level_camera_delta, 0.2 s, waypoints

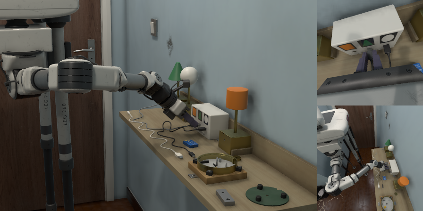R 127 473 1533, 67 69 26, 35 1 -94, 16. Base. Camera 518, 0 26 97, 100 -1 0

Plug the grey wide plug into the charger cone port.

R506500502500500500484 B500500500
